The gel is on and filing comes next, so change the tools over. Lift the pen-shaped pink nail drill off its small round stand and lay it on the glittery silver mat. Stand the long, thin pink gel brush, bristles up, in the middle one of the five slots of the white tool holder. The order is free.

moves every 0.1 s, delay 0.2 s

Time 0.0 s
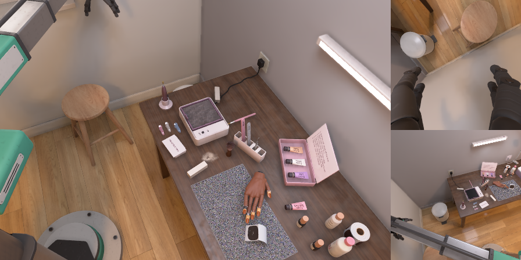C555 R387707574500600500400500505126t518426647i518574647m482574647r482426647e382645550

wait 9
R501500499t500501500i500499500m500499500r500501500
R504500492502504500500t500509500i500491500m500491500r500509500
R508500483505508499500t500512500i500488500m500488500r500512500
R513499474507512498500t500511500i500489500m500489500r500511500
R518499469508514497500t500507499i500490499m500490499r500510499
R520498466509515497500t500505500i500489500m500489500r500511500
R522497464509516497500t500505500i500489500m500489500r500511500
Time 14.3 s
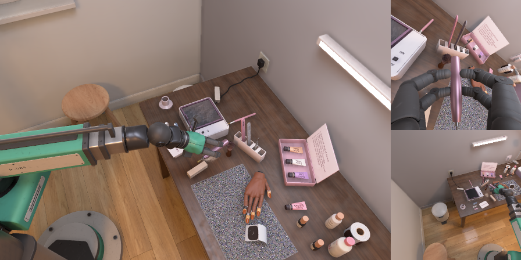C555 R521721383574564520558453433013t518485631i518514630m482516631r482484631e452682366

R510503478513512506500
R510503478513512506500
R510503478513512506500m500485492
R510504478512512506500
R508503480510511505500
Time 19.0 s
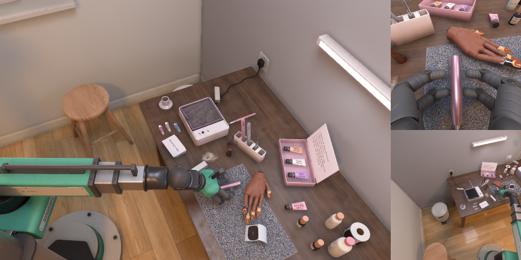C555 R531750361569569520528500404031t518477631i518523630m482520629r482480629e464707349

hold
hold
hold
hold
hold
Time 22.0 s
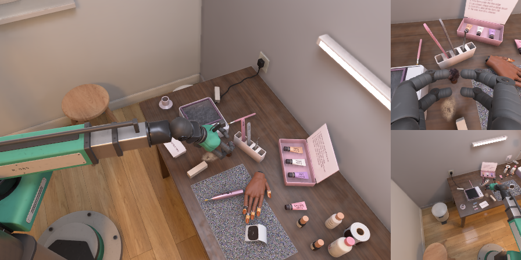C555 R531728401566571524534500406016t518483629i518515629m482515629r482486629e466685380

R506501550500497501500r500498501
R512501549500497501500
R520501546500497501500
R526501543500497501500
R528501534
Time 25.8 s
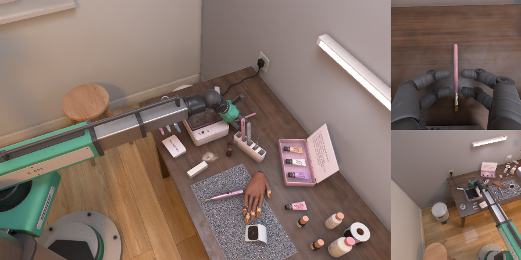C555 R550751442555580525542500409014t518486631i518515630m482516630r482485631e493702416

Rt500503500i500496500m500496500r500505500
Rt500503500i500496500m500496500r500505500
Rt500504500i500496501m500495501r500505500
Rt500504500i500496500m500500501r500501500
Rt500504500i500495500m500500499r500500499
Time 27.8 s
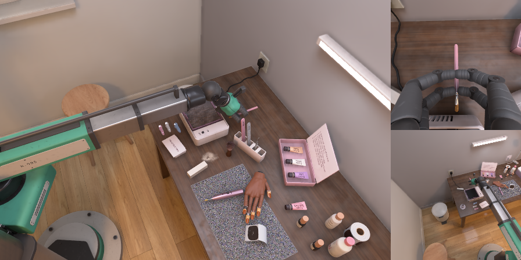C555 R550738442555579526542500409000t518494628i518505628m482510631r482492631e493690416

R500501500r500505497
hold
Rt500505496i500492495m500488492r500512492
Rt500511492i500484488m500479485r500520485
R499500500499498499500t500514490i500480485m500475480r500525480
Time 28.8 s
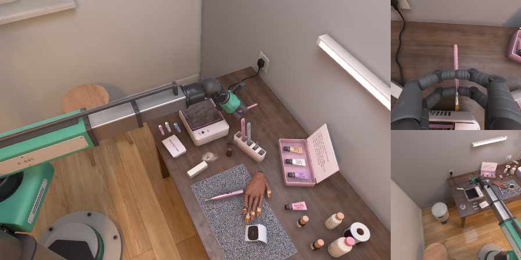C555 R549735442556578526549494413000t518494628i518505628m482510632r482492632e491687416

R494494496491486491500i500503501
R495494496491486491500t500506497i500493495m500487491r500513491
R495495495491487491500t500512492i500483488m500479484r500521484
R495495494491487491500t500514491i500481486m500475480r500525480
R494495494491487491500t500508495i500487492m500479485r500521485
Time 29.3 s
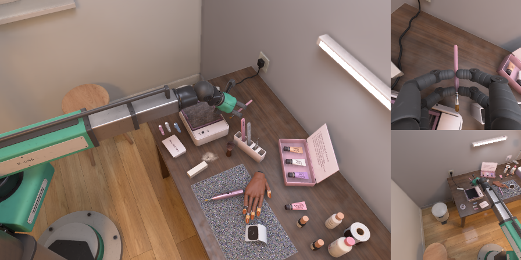C555 R546732439562573529568469434000t518493628i518505627m482510631r482492631e484687411

R494495494491487491500t500503498i500493496m500484490r500515490
R495495493490487491500t500499500i500499499m500490494r500510494
R496495493490488491500t500496502i500504502m500495497r500505497
R496494493490488491500t500496502
R495494492490488491500t500498501
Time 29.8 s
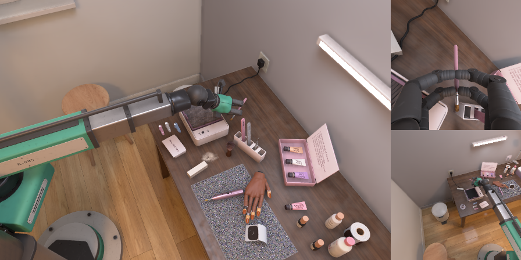C555 R543729436566568532574447460000t518493628i518506627m482510632r482492631e479687406

R495495492489488491500t500505497i500492496m500487492r500513492
R495495492489488491500t500512492i500483488m500479484r500521484
R496495492489488491500t500514491i500480485m500475480r500525480
R496494492489488491500t500510493i500485489m500476482r500523482
R496495492489489491500t500505497i500490494m500481488r500518488
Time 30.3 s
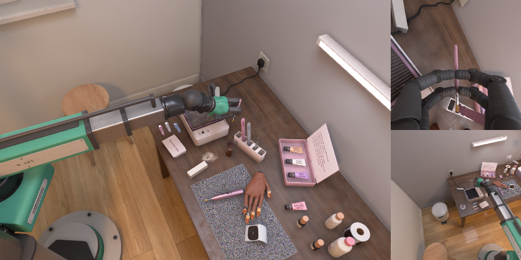C555 R541726432569563534570430486000t518493627i518505627m482510631r482492631e475687402

R496495492489489491500t500501499i500496498m500487492r500512492
R497495491488489490500t500497501i500502501m500493496r500506496
R497495491488489490500t500496502i500505502m500495497r500505497
R496495492489489491500i500504502
R496495491488489491500t500502500i500498499m500491495r500508495
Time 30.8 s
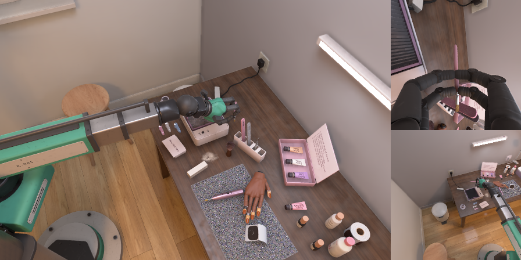C555 R539723428572559536557419517000t518492628i518505627m482510632r482492631e471687397

R497495491488490490500t500509495i500487492m500482488r500517488
R498495491488490490500t500514490i500480485m500475480r500525480
R498496491488490491500t500511493i500485489m500477482r500523482
R497496491488490491500t500506497i500490494m500482488r500518488
R497496491487490490500t500501499i500496498m500487492r500513492
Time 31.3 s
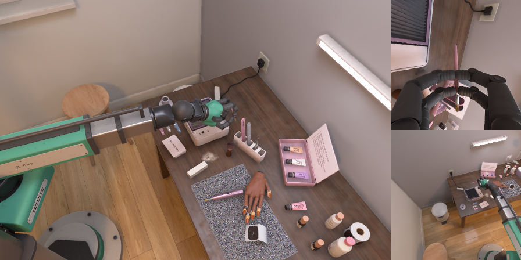C555 R537720422575553539533419548000t518494627i518505627m482510631r482492631e467687390

R498495491487490490500t500497501i500502501m500494496r500506496
R499496491488491491500t500496502i500504502m500495497r500505497
R499496491487491491500
R498496492487491490500t500502499i500498499m500491495r500508495
R498496492487491490500t500509495i500488492m500482488r500517488
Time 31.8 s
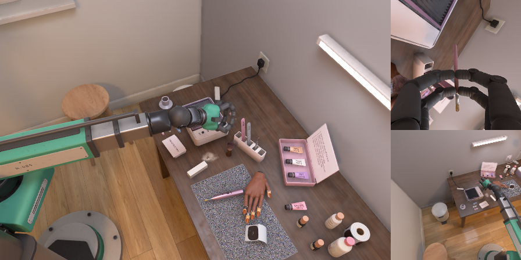C555 R536718418577550540511428568000t518491628i518507628m482510631r482492631e465687386

R499496492487491491500t500514490i500480485m500475480r500525480
R500496492487491491500t500510493i500485489m500476482r500523482
R500496492487491490500t500505497i500490494m500482488r500518488
R499496492486491490500t500501499i500496498m500487492r500513492
R499497493486491491500t500497502i500502502m500493497r500506497
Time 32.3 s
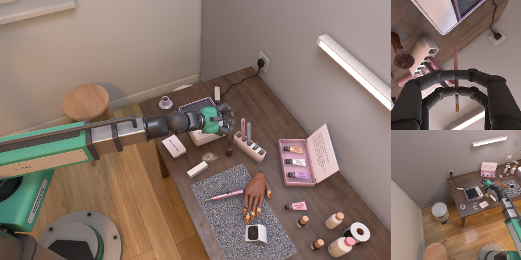C555 R535715413578546542486448584000t518494627i518505627m482510631r482492631e463687381

R500497493487492491500t500496502i500504502m500495497r500505497
R501497493487492491500
R500497493486492491500t500502499i500498499m500491495r500508495
R500497494486492490500t500509495i500488492m500482488r500517488
R501497494486492490500t500514490i500480485m500475480r500525480
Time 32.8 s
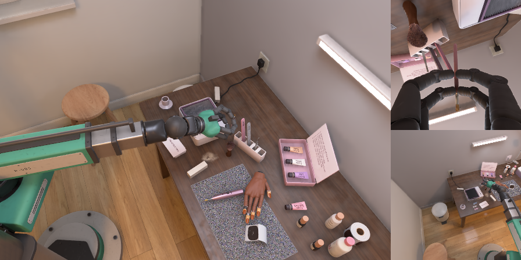C555 R535713409579543543464475590002t518490629i518508629m482510632r482492631e462687377

R502497494486492491500t500511493i500484489m500477482r500523482
R502497495486492491500t500506497i500490494m500482488r500518488
R505496494489493491500t500501499i500496498m500487492r500513492
R512493493494494492500t500497501i500502501m500493496r500506496
R516493496498496494500t500496502i500504502m500495497r500505497
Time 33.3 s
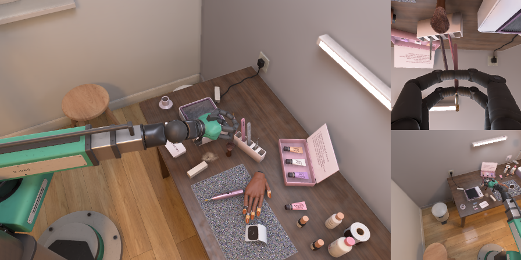C555 R536712406580540545449507586000t518494627i518505627m482510631r482492631e462687374

R516496504500498497500
R512498507500499499500t500502500i500498499m500491495r500509495
Rt500509495i500488492m500483488r500517488
Rt500514490i500480485m500475481r500525480
Rt500511493i500485489m500477483r500523482
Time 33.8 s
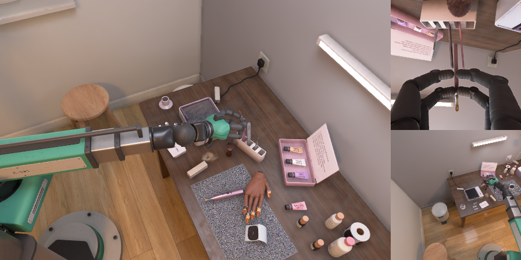C555 R543709406580536548444516581001t518491629i518508629m482510631r482492631e469687372

Rt500505497i500490494m500482488r500518488
R502500498501501501500t500501499i500496498m500487492r500513492
R505501495504503503500t500497501i500502501m500493496r500506496
R509502492506505505500t500496502i500504502m500495497r500505497
R511503490508507506500
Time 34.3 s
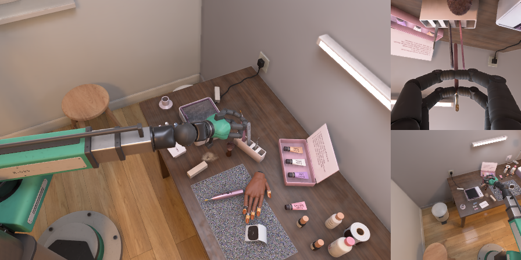C555 R543709406580536548445515582000t518494627i518505627m482510631r482492631e469687372

R512503490508507506500t500502500i500498499m500491495r500509495
R510503491508507506500t500509495i500488492m500483489r500517488
R508502492506506505500t500514490i500480485m500475481r500525480
R506501494504504503500t500511493i500484489m500477483r500523482
R504501497503502502500t500505497i500490494m500482488r500518488
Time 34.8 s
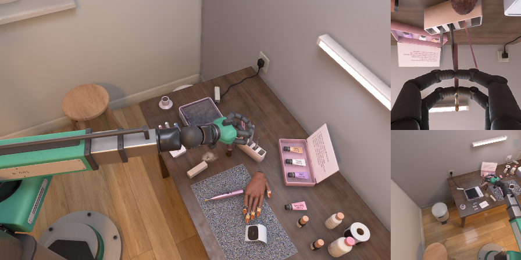C555 R549711401582538543454498589000t518493628i518505627m482510631r482492631e474687370

Rt500501499i500496498m500487492r500513492
R500500499t500497501i500502501m500494496r500506496
Rt500496502i500504502m500495497r500505497
R500500500
Rt500501500i500499500m500492496r500508496
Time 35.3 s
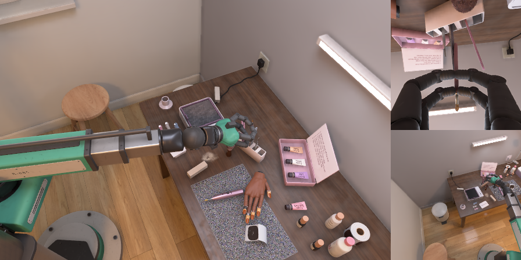C555 R551711399582539542458492590000t518492628i518505627m482510631r482492631e475687370

R500501500t500509495i500489493m500483489r500516489
R500506500t500514491i500481486m500476482r500524482e500506500
R500514500r500524481e500515500
R500522500t500506496i500489493m500481487r500519486e500520501
R500527500t500502499i500495497m500486492r500514491e501522501
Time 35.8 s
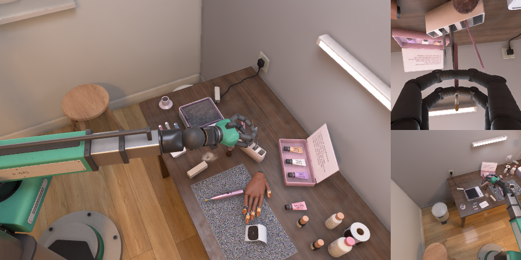C555 R550712399582539542458492590000t518494627i518505627m482510631r482492631e475688370

R500529500t500498501i500501501m500492496r500508496e502522501
R500526500t500496502i500504502m500495497r500505497e501522501
R500524500m500495497e500522500
R500524500i500501501m500494497r500506497e500522500
R500521500t500506496i500491494m500485490r500515490e499522500
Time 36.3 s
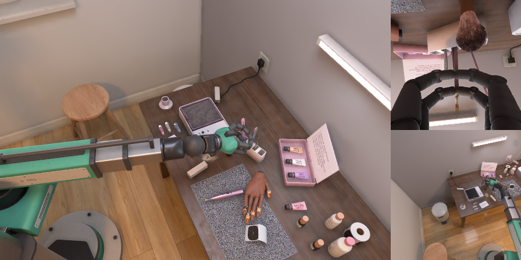C555 R551725399581541542458492590000t518492629i518507628m482510631r482492632e476700370

R500514500t500513492i500482487m500477483r500523483e499517500
Rt500513491i500481486m500475480r500525480
Rt500509494i500486490m500477483r500522483
Rt500504498i500492495m500483489r500517489
Rt500501500i500498499m500488493r500511493
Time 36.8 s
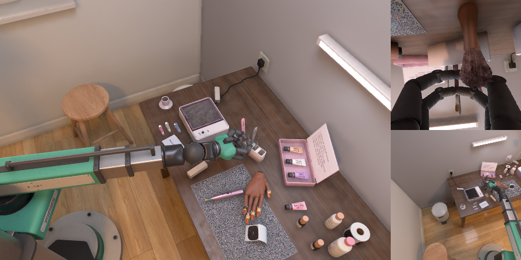C555 R551734399582539542457492590000t518494627i518505627m482510631r482492631e475709370

Rt500496502i500504502m500495497r500505497
Rt500495502i500505502m500496497r500504497
Rt500494502i500507502m500499498r500500498
Rt500492502i500510502m500504499r500495499
Rt500492501i500510502m500507500r500492500
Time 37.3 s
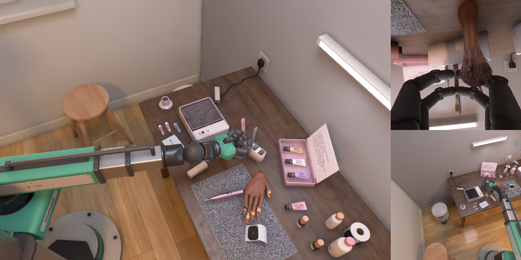C555 R551733399582539542458492590003t518490629i518509629m482510631r482492631e475709370

Ri500506501r500492500
Rt500498500
hold
Rt500501500
Ri500499500
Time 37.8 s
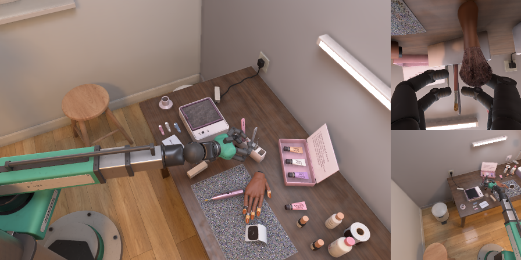C555 R551733399582539542458492590021t518481631i518518631m482517631r482483630e475709370

Rt500501500
hold
Rt500501500i500499500
hold
R500499500
R500494500e500494500
R500485500e500485500
R500479500e500479500
R500478500e500478500
R500483500e500483500
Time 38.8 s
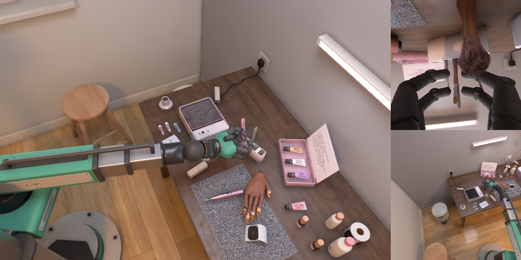C555 R551729399582539542457492590018t518483630i518517631m482517631r482483630e475706370

R500492500
hold
hold
hold
hold
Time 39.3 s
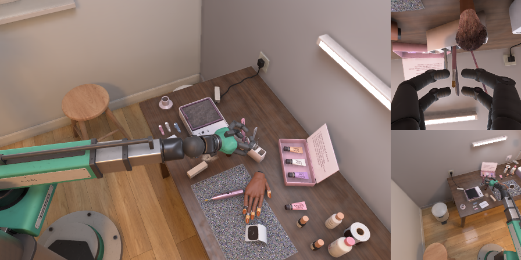C555 R551723399582539542457492590018t518483630i518517631m482517631r482483630e475699370

R489500494
R478500488
R467499483
R462500481
R463500482
R470500485
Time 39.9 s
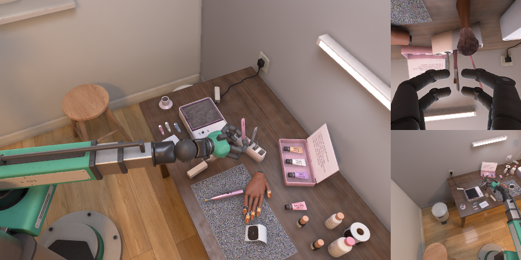C555 R542723395582539542458492590018t518483630i518517631m482517631r482483630e467699365

R478500488
R484500492
R492501496
hold
hold
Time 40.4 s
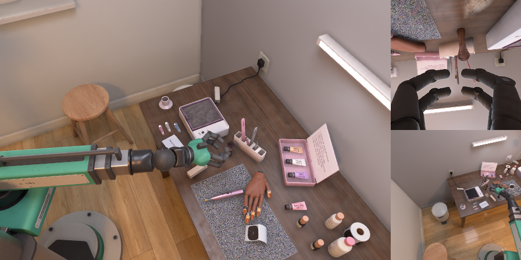C555 R527723387582539542457492590018t518483630i518517631m482517631r482483630e451699359

R500500500
hold
hold
hold
hold
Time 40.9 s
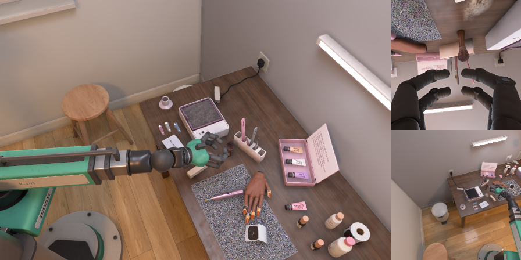C555 R526723387582539542457492590018t518483630i518517631m482517631r482483630e451699359

hold
hold
hold
hold
hold
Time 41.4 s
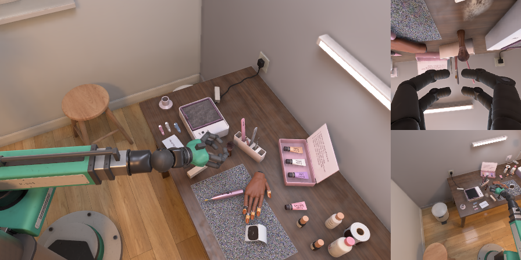C555 R526723387582539542457492590018t518483630i518517631m482517631r482483630e451699359

done
